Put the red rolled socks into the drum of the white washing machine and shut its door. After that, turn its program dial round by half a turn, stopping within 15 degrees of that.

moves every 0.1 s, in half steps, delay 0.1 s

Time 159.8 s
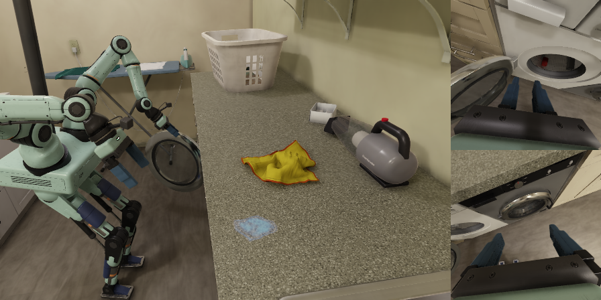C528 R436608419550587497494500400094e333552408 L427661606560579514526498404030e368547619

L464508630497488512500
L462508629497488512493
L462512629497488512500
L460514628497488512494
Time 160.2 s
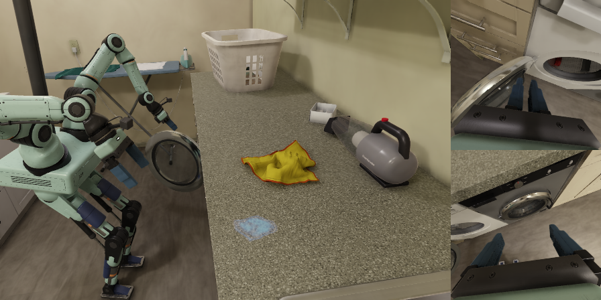C528 R436608419550587497494500400094e333552408 L421663629552583517534498406016e360545622

L460516628497488512500
L458516628497488512497
L460516624497488512500
L460518618497488512495
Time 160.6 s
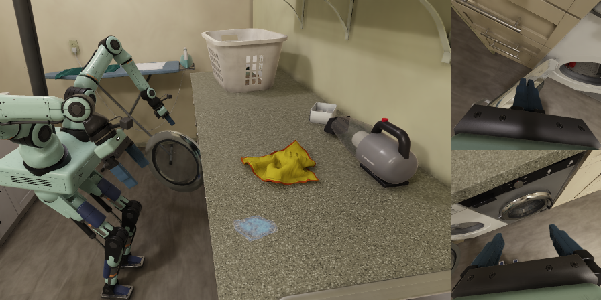C528 R436608419550587497494500400094e333552408 L413666655544588519541499409004e353550628

L468514597498490510500
L476512573
L488506540498496504500
hold
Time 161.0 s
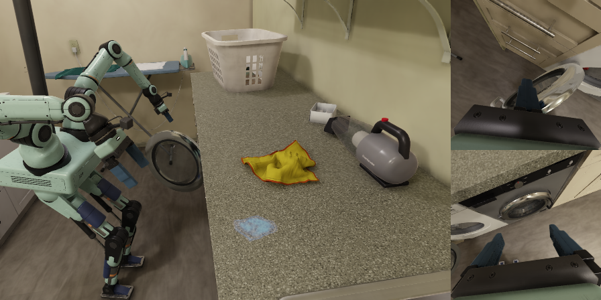C528 R436608419550587497494500400094e333552408 L408668671538590520546500411000e352554631

hold
hold
hold
L500500500
L500512500
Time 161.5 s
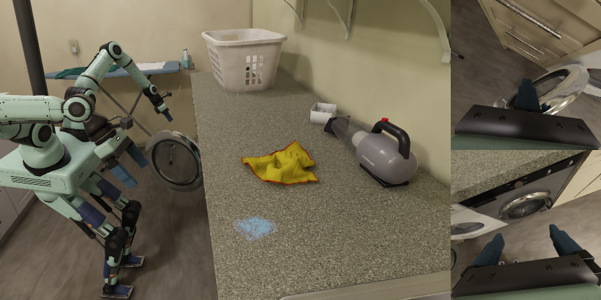C528 R436608419550587497494500400094e333552408 L407669673537591520547500412000e352555631

L500534500
L499562497
L496588494503500499500
L488586476
